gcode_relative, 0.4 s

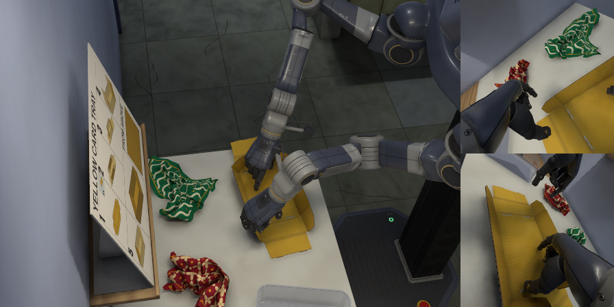R 483 -60 15, 0 0 -100, 62 78 0, 50, tips 15 2 124, 15 92 125, 6 43 74, -10 40 66, -21 39 59. L 529 135 91, -17 -2 -98, -98 -12 17, 49, tips 15 -3 124, 15 -90 125, 6 -44 75, -10 -41 66, -21 -39 60. Base. Camera 765 977 1484, -11 -61 -79, -99 16 1

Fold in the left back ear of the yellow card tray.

T1 G91 G1 X0.0 Y0.0 Z0.0 A0.0 B0.0 C0.0 S35.7
T1 M100 (thumb) 1.0 -0.1 0.1
T1 M100 (index) 0.8 -1.1 0.4
T2 G91 G1 X0.4 Y1.2 Z-14.4 A0.0 B0.0 C0.0 S49.3
